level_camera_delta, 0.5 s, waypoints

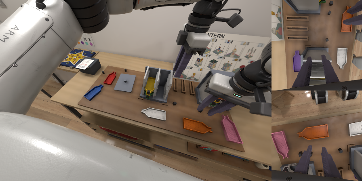R 291 344 174, 5 99 9, -83 -1 55, 30. L 187 266 324, -1 100 0, -10 0 -99, 30. Base. Camera 1262, 0 78 63, 100 0 0

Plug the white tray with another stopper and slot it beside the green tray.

R584508480506451497500 L530600450499500500500 B500500500
